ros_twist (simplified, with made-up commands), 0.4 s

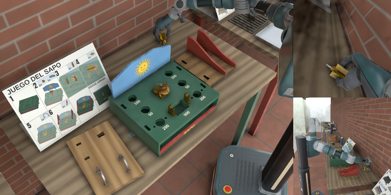R 650 -434 18, 0 0 -100, 92 40 0, 25, tips 15 25 125, 24 66 125, 6 66 125, -10 41 66, -21 39 59. Base. Camera 348 924 1152, 18 -61 -77, -96 -27 -1

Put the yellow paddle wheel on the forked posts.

twist: {linear: {x: 0.000, y: 0.000, z: 0.000}, angular: {x: 0.00, y: 0.00, z: 0.00}}
gripper: {position: 0.013}
thumb: {thumb_x: 0.000, thumb_y: 0.002, thumb_z: -0.002}
index: {index_x: 0.000, index_y: -0.016, index_z: 0.000}
middle: {middle_x: 0.000, middle_y: -0.016, middle_z: 0.000}
ring: {ring_x: 0.000, ring_y: 0.000, ring_z: 0.000}
little: {little_x: 0.000, little_y: 0.000, little_z: 0.000}
cmd_vel: {linear: {x: 0.000, y: 0.000}, angular: {z: 0.000}}
